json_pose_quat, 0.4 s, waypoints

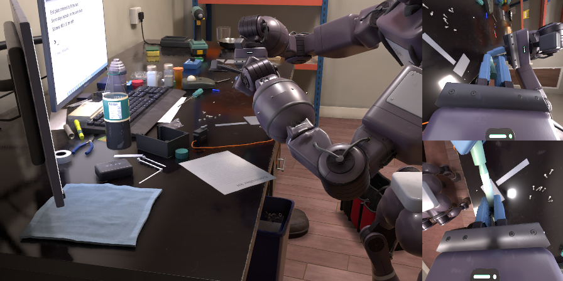R 674 -137 868, 3 45 -89, 98 -19 -7, 10. L 696 -51 907, 19 -95 -27, -44 -32 84, 12. Camera 742 1308 1247, 3 -93 -37, -100 -3 0
{"right": {"position": [0.674, -0.137, 0.868], "rotation": [0.172, -0.754, -0.614, -0.158], "gripper": 0.010}, "left": {"position": [0.696, -0.051, 0.907], "rotation": [0.567, 0.785, -0.128, 0.213], "gripper": 0.012}}

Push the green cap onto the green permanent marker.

{"right": {"position": [0.679, -0.115, 0.879], "rotation": [0.174, -0.753, -0.614, -0.160], "gripper": 0.000}, "left": {"gripper": 0.000}}
